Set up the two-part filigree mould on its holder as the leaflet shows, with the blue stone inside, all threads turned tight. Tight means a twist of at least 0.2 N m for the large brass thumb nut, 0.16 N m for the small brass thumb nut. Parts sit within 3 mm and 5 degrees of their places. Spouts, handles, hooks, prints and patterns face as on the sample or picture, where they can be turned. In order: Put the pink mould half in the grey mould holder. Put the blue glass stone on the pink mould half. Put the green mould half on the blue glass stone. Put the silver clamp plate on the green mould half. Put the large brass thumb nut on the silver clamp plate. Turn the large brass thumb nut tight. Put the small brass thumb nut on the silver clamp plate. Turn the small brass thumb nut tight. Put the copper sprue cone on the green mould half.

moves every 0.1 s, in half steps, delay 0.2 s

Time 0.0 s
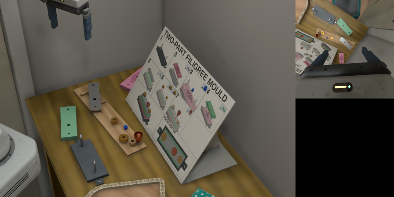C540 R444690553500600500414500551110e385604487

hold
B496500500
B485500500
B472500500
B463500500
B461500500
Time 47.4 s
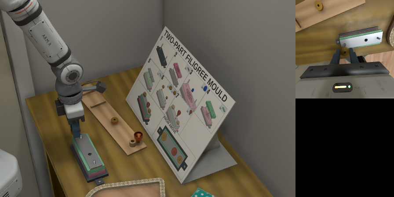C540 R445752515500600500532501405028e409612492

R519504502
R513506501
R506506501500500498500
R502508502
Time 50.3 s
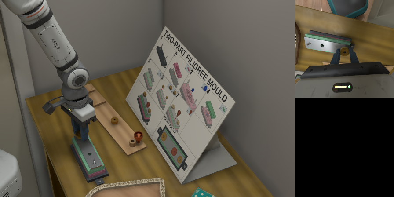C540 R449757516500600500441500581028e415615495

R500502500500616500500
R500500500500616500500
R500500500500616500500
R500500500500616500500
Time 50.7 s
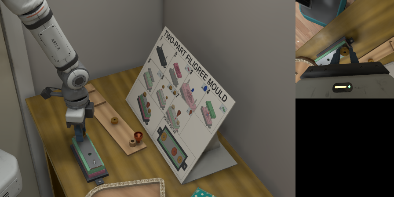C540 R449757516500600500516500599028e415615495

R500500500500614500500
R500500500500614500500
R500500500500614500500
R500500500500616500500
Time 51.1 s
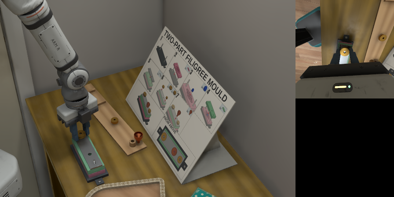C540 R449757515500600500582500557028e415615495

R500500500500616500500
R500500500500616500500
R500500500500614500500
R500500500500608500500
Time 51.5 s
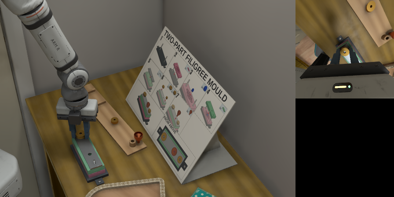C540 R449757515500600500598500482028e415615495

R500500500500570500500
R500500500500530500510
R500500500500506500508
hold
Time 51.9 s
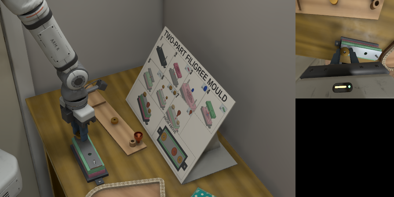C540 R449757515500600500564500423028e415615495

hold
hold
hold
hold
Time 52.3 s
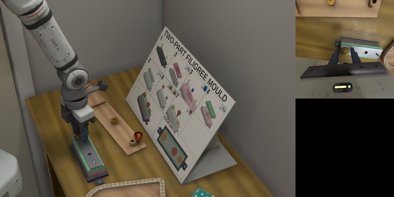C540 R449757515500600500562500422036e415615495

hold
R500500500500454500500
R500500500500410500500
R502500500500386500500
R502500500500384500500
R500500500500384500500
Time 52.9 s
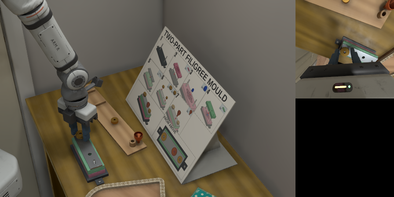C540 R449757515500600500587500451036e415615495

R500500500500384500500
R500500500500384500500
R500500500500384500500
R500500500500384500500
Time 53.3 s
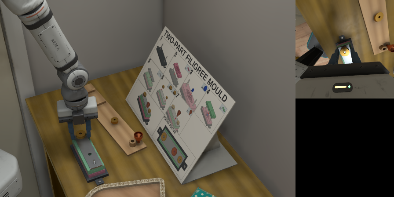C540 R449757515500600500596500528036e415615495

R500498500500384500500
R500498500500384500500
R500500500500384500500
R500500500498384500500
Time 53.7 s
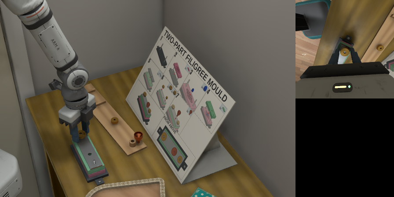C540 R449757516500600500546500589036e415615495

R500500500498384500500
R500500502500384500500
R498500500500384500500
R498500500500384500500
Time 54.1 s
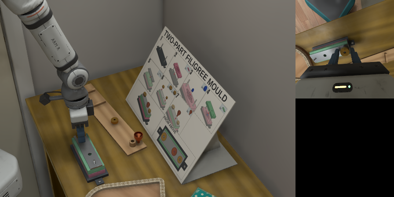C540 R449757516500600499469501595036e415615495

R500500500500384500500
R500500500500384500500
R500500500500384500500
R500498500500384500500
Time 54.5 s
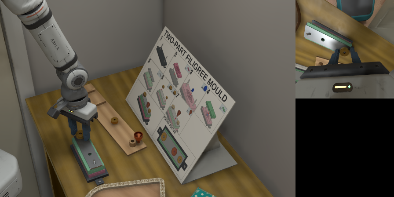C540 R449757516500600500410500544036e415615495

R500498500500384500500
R500500498500384500500
R500500498500384500500
R500500500500384500500
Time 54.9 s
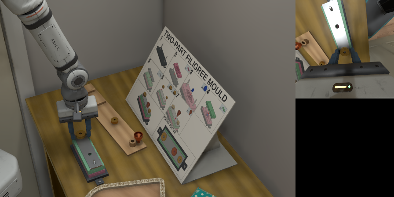C540 R449757516500600500406500466036e415615495

R500500500500384500500
R500500500500384498500
R500500500500384498500
R500500500500384500500
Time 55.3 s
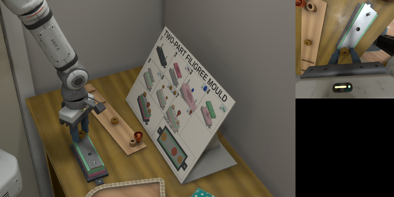C540 R449757516500600500459500409036e415615495

R500500500498390500500
R502500500500428500500
R500498500500470500500
hold
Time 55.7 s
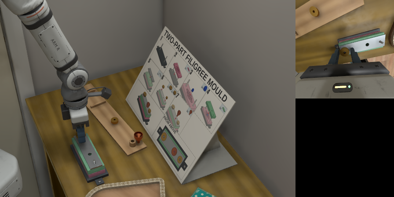C540 R449757516500600500534500406036e415615495

R500500500500500500464
hold
hold
hold
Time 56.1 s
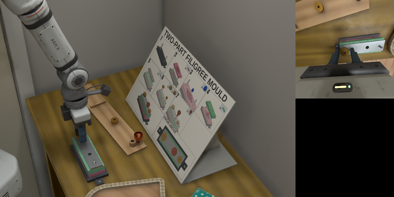C540 R449757516500600500539500408031e415615495

hold
hold
R500500500500544500500
R500500500500590500500
R500500500500614500500
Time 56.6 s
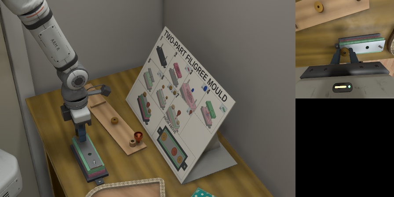C540 R449757516500600500538500408028e415615495

R500500500500616500500
R500500500500616500500
R500500500500616500500
R500500500500616500500
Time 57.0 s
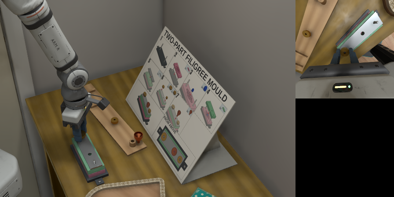C540 R449757516500600500463500407028e415615495

R500500500500616500500
R500500500500616500500
R500500500500616500500
R500500500500616500500
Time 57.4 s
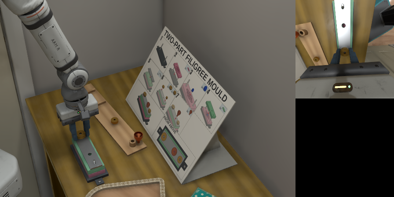C540 R449757516500600500408500462028e415615495

R500500500500616498500
R500500500500616498500
R500500500500618500500
R500500500500616498500
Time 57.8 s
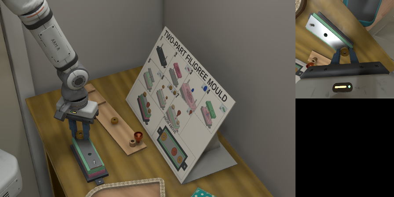C540 R449757516500600500408500540028e415615495

R500500500500616498500
R500500500500616500500
R500500500500616500500
R500500500500616500500
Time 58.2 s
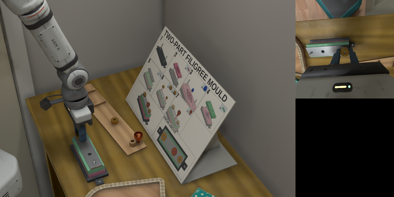C540 R449757516500600500465500594028e415615495

R500500500500616500500
R500500500500618500500
R500500500500618500500
R500500500500616500500
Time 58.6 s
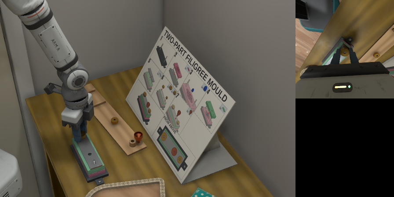C540 R449757516500600500543500590028e415615495

R500500500500616500500
R500500500500616500500
R500500500500616500500
R500500500500616500500
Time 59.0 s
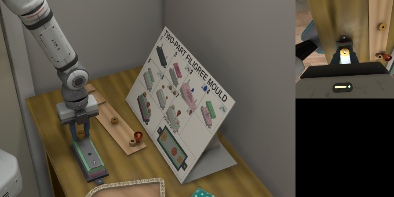C540 R449758516500600500595500532028e415615495

R500500500500616500500
R500500500500616500500
R500500500500610500500
R500500500500572500500
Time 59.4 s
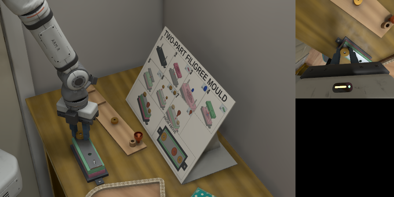C540 R449758516500600500589500454028e415615495

R500500500500530500510
R500500500500506500508
hold
hold
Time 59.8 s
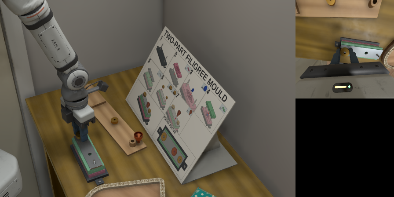C540 R449758516500600500562500422028e415615495

hold
hold
R500500500500454500500
R500500500500410500500
R500500500500386500500
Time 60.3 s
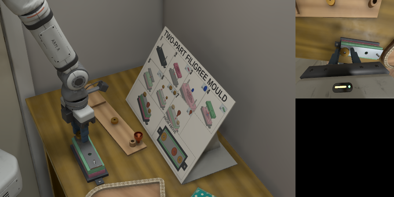C540 R449758516500600500562500422036e415615495

R500498500500386500500
R500498500500384500500
R500498500500384500500
R500500500500384500500
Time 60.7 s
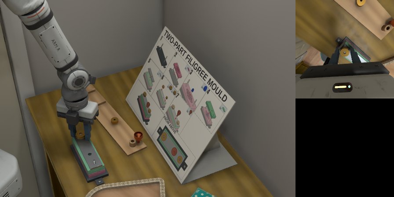C540 R449758516500600500598500478036e415615495

R500500500500384500500
R498500500500384500500
R498500500498384500500
R500500500498384500500
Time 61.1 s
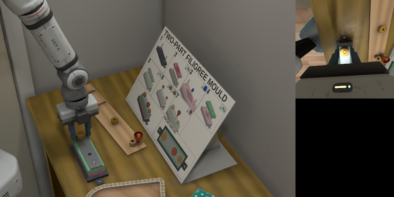C540 R449757516500600500583500555036e415615495

R500500500500382500500
R500498500500384500500
R500498500500384500500
R500500500500384500500
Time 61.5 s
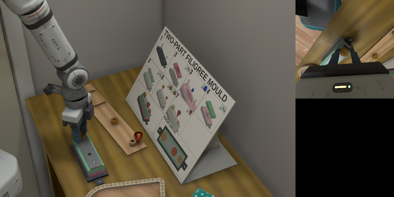C540 R449758516500600500518500598036e415615495

R500500500500384500500
R500500498498384500500
R500498500498384500500
R500500500500384500500
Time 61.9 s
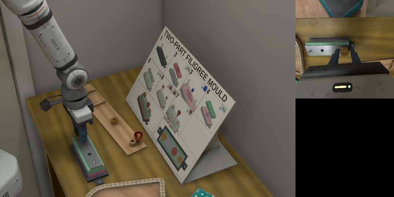C540 R449757516500600500442500582036e415615495

R500500500500384500500
R500500500500384500500
R500500500500384500500
R500498500500384500500
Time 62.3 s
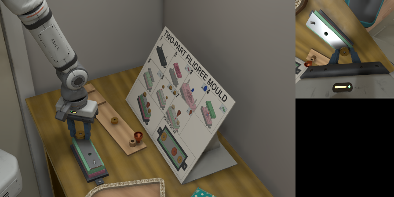C540 R449757516500600500401500515036e415615495

R500498500500384500500
R500498500500384500500
R500500500498384500500
R500500500498384500500
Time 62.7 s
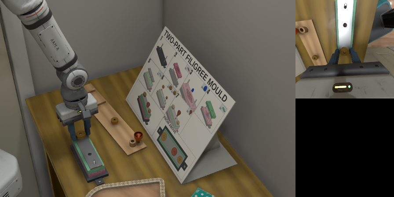C540 R449757516500600500420500440036e415615495

R500500500500382500500
R500500500500382500500
R500500498500392500500
R500500500500430500500
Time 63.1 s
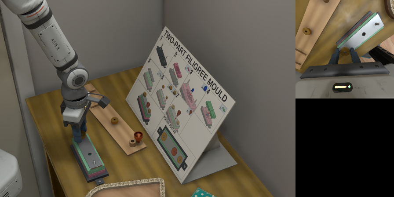C540 R449757516500600500488500401036e415615495

R500500500500470500500
hold
R500498500500500500464
hold
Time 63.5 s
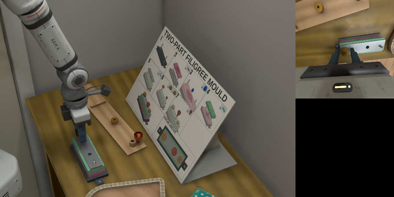C540 R449757516500600500539500408036e415615495

hold
hold
hold
hold
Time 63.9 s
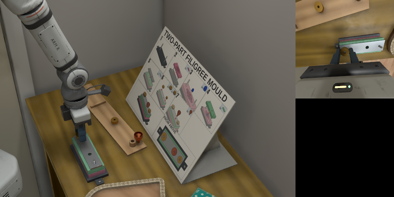C540 R449757516500600500539500408029e415615495

R500500500500544500500
R500500500500590500500
R500500500500614500500
R500500500502616500500
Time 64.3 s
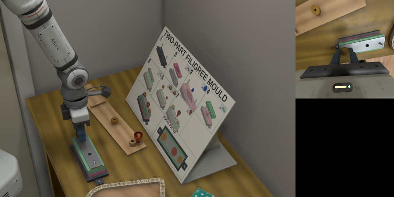C540 R449757516500600500522500402028e415615495

R500500500502616500500
R500500500500616500500
R500500500500616500500
R500500500502616498500
